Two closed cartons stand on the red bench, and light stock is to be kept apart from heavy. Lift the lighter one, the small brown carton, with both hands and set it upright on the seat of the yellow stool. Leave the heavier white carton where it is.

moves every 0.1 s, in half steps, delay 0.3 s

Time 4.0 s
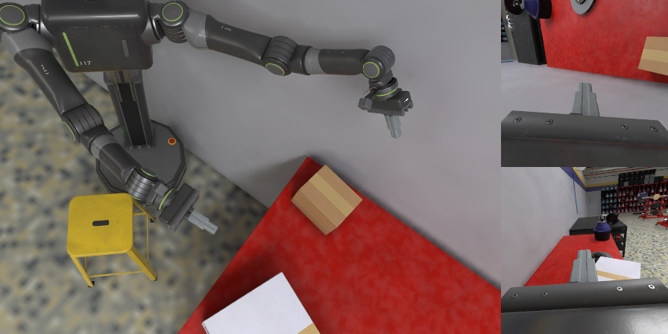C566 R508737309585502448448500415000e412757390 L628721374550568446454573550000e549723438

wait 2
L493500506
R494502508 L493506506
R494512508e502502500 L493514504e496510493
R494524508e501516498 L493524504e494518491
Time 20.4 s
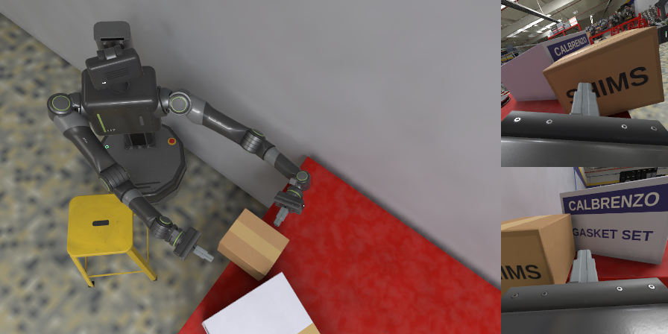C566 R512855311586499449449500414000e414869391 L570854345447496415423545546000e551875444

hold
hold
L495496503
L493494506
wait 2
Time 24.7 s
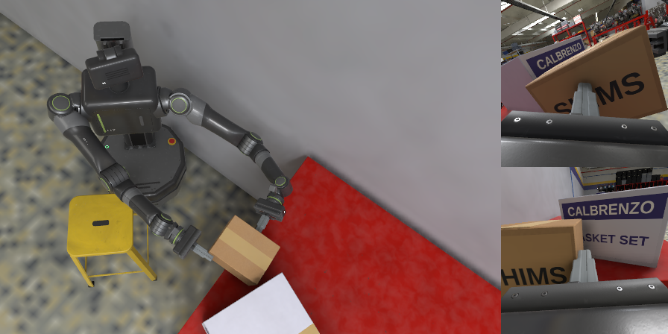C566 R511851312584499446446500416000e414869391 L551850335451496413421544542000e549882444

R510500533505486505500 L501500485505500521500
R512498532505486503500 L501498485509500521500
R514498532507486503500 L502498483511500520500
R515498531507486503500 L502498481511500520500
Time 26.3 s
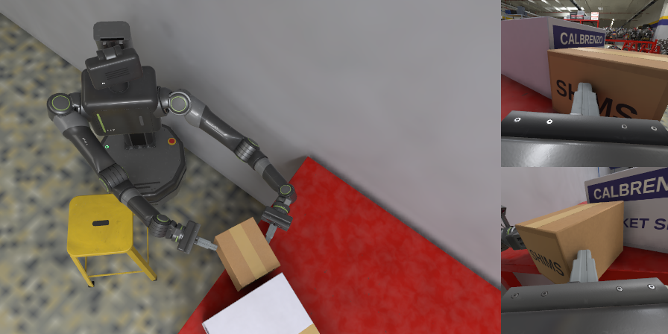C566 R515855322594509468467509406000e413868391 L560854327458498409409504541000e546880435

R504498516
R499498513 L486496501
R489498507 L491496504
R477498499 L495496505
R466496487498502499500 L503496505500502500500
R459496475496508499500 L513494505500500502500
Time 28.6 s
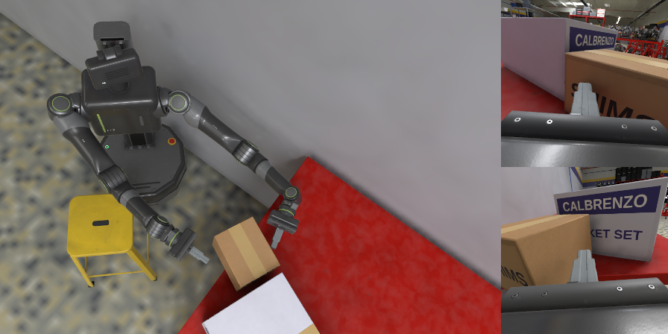C566 R508853309584501446446501416000e412872390 L566853322462501408408499538000e544874429

R497498505 L449496493
R497500505 L451496493
R497496505 L457498493
R499496506 L468500495
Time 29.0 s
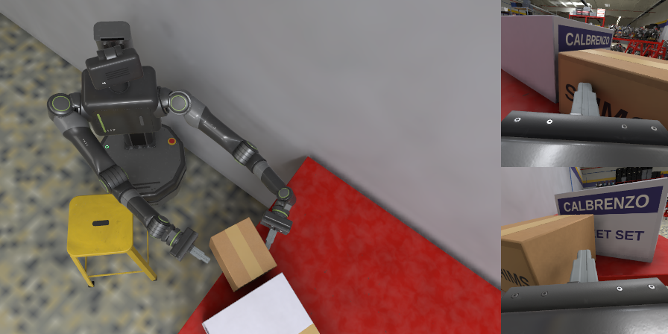C566 R509853310584501446446500416000e413871391 L559853321462501408408499538000e544878431

L473500498
L477500499500504500500
hold
hold
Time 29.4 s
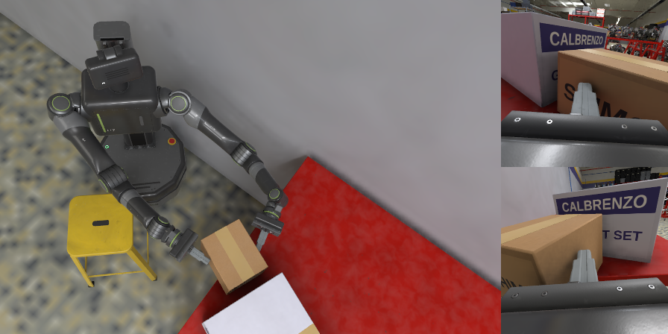C566 R508853309584501446446500416000e413870390 L552853320462501407407499538000e543882431

hold
R508492515 L481494496
R508488517 L481490496
R508476519 L481478498
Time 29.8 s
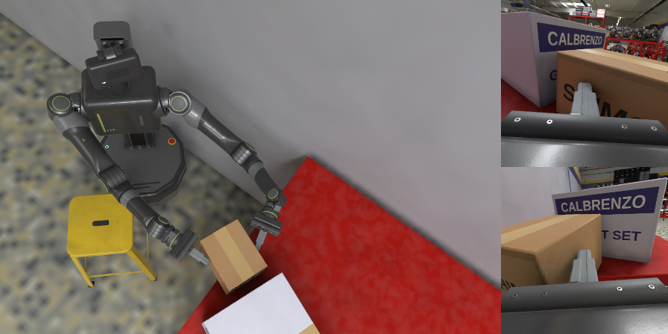C566 R508853308584500445445500416000e413870390 L551853320462500407407499538000e543883431

R509464521 L480464501
R507456523 L480456501
R507460523 L480460501
R507468523 L481468498
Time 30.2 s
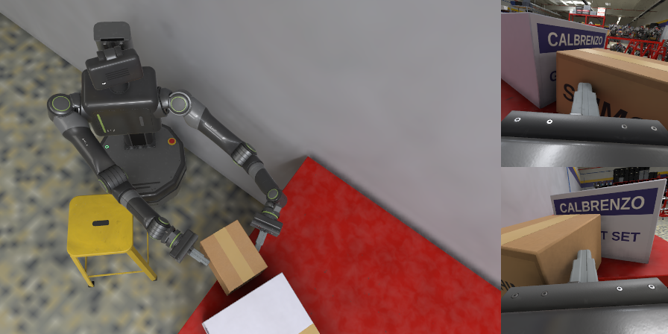C566 R509852307583501445445500417000e413869390 L551851319462501407407499538000e543882431

R507478523 L481478498
R507484523 L481484498
hold
hold
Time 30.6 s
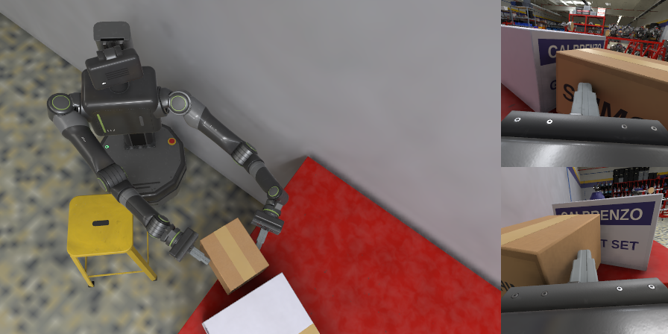C566 R509846308583501445445500417000e413864389 L551846320462502407407499537000e543879429

hold
R501486522 L475486498
R490484521500494498500 L465484498498506500500
R472482519500490498500 L446482496498510500500
R455482519498488499500 L428482492498514500500
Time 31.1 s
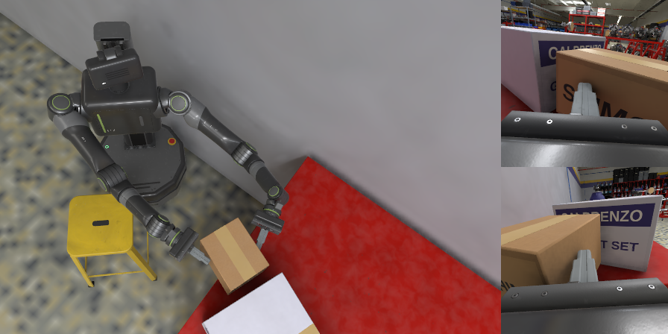C566 R509845307583501445445500417000e413864389 L551845320462502407407499538000e543878429

R434482515497486497500 L405480489498518500500
R417482515499484496500 L389482491498520500500
R409486517500484498500 L379486493498522500500
R409490517500486498500 L380492495498522500500
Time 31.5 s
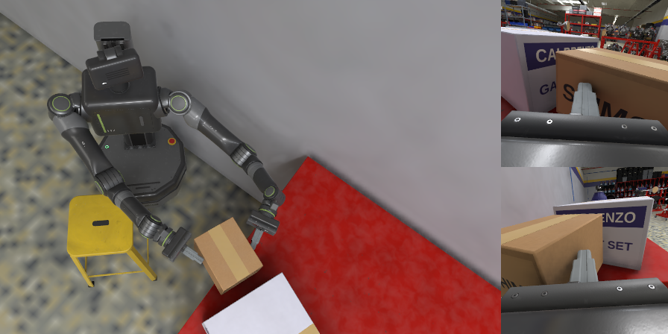C566 R501844308585501448448500415000e408871387 L543843319459502409409499541000e541879428

R412496520499488496500 L381498499498522500500
R413502522497488497500 L382502503498522500500
R414508526498490499500 L381506507499524502500
R412512529500492498500 L381512511499524502500
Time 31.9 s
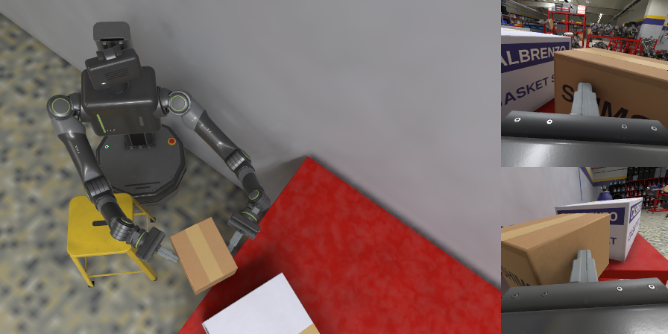C566 R479843308589501455455500411000e395884383 L522842317448502415415499552000e536883422

R415518530500492498500 L384520513498524500500
R419522531500492498500 L386524514498522500500
R422528535 L389528518498522500500
R422532537499494496500 L390534521498522500500
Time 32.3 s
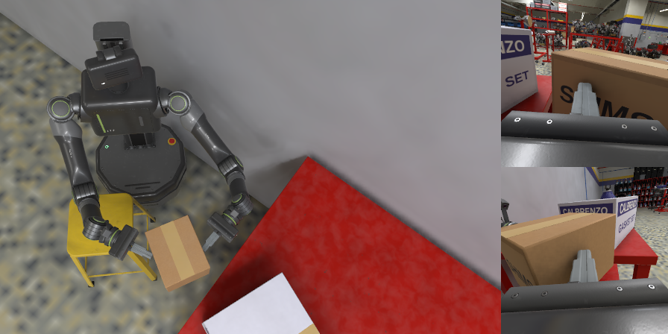C566 R457846312591501459459500409000e381895382 L500846318436501423423498564000e528890418

R425536538 L392536523498522500500
R427540540498496499500 L393538525499522502500
R429542541 L396540528499522502500
R430542543 L399544532498522500500
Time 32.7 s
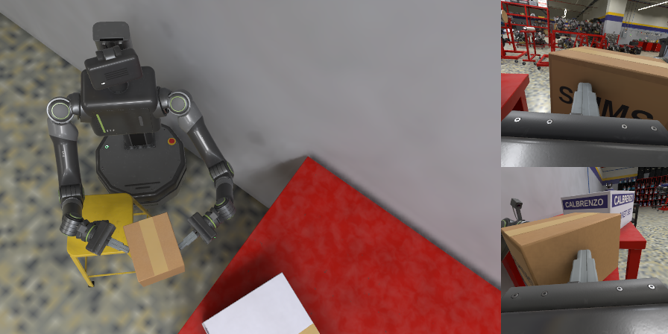C566 R437854318592501462462501408000e364906385 L479854321426502433433499574000e519899415

R435544546 L401544533498520500500
R437546547 L403546535499520502500
R438548549500500498500 L404548539499520502500
R442548550 L407548540498520500500
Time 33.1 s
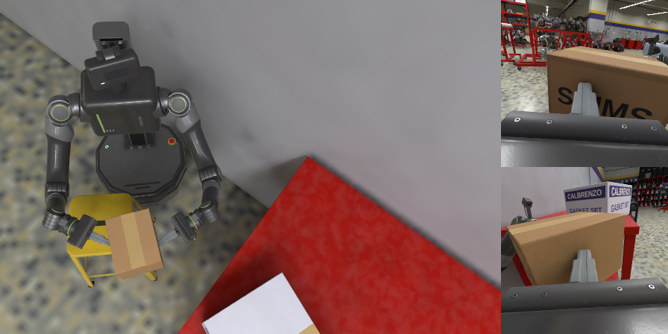C566 R418865327593501463463500407000e345916393 L460865327418501443443499582000e507910415

R445548554500502498500 L411548541500520500500
R447548555500504498500 L412548545500520502500
R448548559498506499500 L414550547499520502500
R450548561498508499500 L417550548499520502500
